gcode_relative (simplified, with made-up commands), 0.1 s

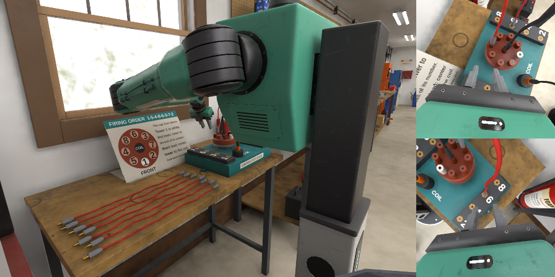R 488 -546 207, 34 32 -89, 81 -58 11, 34. L 564 -254 200, 16 -55 -82, -97 -24 -3, 34. Base. Camera -236 604 446, 66 -71 -26, -74 -67 -3

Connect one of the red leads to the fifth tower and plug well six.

T1 G91 G1 X-2.8 Y-1.8 Z19.7 A-4.8 B1.6 C2.0 S34.3
T2 G91 G1 X-0.6 Y17.9 Z-0.3 A2.7 B0.4 C-0.4 S34.1
